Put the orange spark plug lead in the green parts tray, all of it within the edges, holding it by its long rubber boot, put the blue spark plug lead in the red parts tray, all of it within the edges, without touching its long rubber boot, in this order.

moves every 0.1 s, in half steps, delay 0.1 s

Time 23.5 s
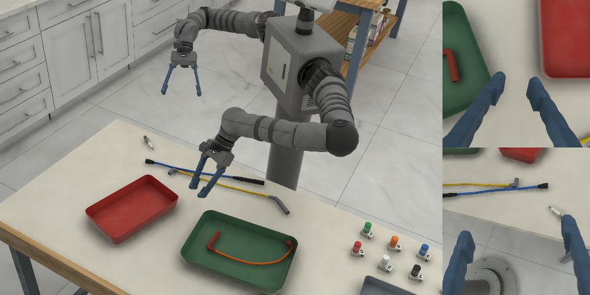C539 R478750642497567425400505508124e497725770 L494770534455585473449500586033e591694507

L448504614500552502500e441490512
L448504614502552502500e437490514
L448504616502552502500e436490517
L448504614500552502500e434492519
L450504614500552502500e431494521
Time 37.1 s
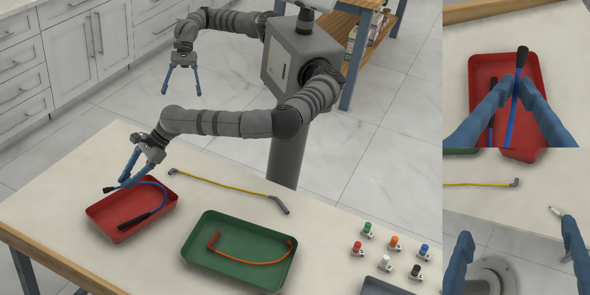C539 R478750642497567425400505508124e497725770 L440764521443576469447495585007e554696520

L495600531510486500500
L495592529508486501500
L492580526508486501500
L491570522506486501500
L491560518507488503500
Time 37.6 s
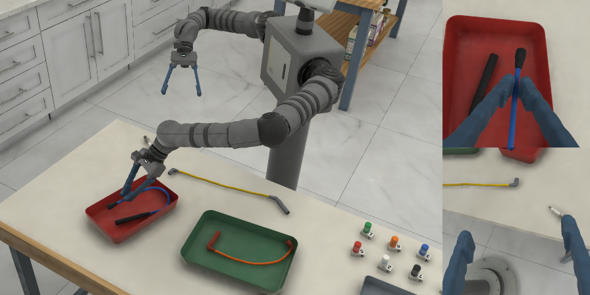C539 R478750642497567425400505508124e497725770 L439783528446578468439490579007e548704524

L490550512505490503500
L493534507
hold
hold
hold
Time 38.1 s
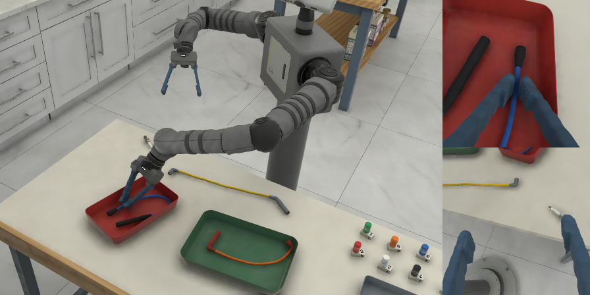C539 R478750642497567425400505508124e497725770 L437791530447578467435487575007e545709525

hold
hold
hold
hold
L500500500500498500514
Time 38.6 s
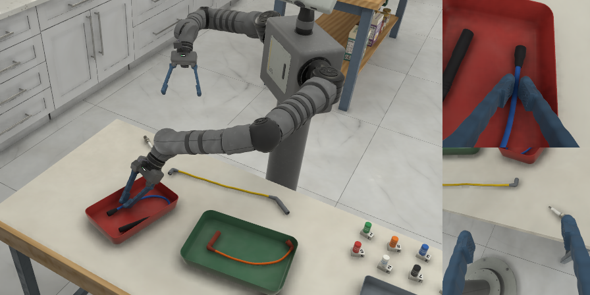C539 R478750642497567425400505508124e497725770 L437791530447578468435487575007e545709525

hold
hold
hold
hold
hold
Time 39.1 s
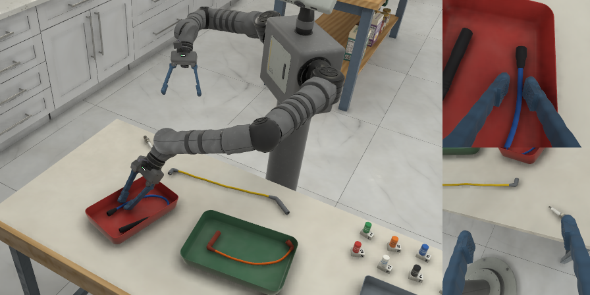C539 R478750642497567425400505508124e497725770 L437791530447578467435487575021e545709526

L502486502
L505462503
L511430506500500500506
L519402507e524438484
L532386511500500500529e535428478
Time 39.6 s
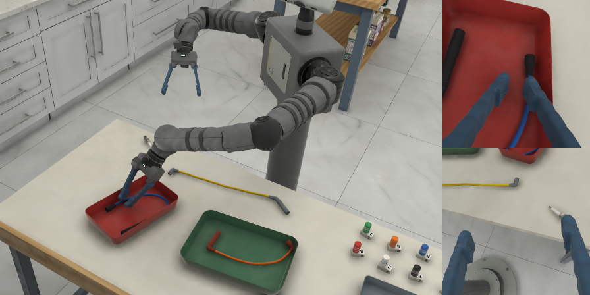C539 R478750642497567425400505508124e497725770 L438784530447578467435487575021e547704524

L548382510e548424474
L561386512500500498540
L567392511500500498532
L560406510500500498519
L550426508
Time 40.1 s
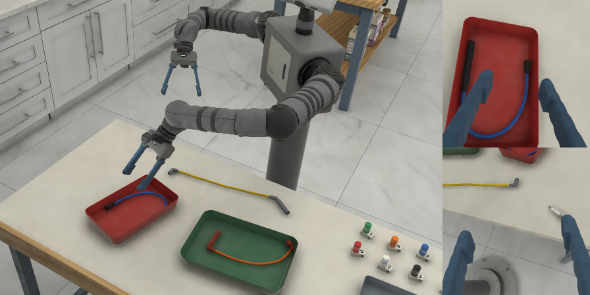C539 R478750642497566425400505508124e497725770 L449761533446578467435487575076e558690519

L534452507
L519474503
hold
hold
hold
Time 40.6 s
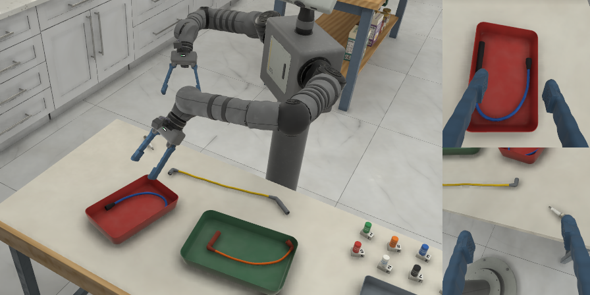C539 R478750642497567425400505508124e497725770 L454753534447578467435487575080e561687517

hold
hold
hold
hold
hold
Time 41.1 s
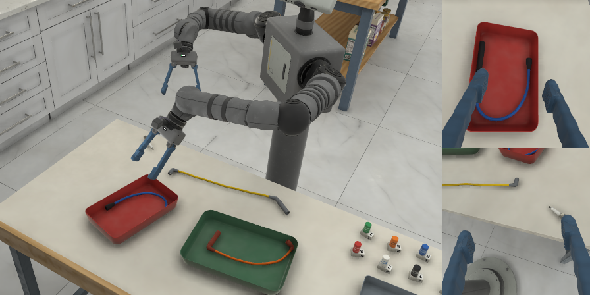C539 R478750642497567425400505508124e497725770 L454753533447578467435487575080e561687517

hold
hold
hold
hold
hold
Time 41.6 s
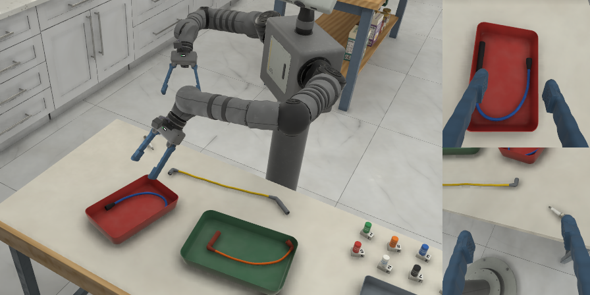C539 R478750642497567425400505508124e497725770 L454753533447578467435487575080e561687517

done
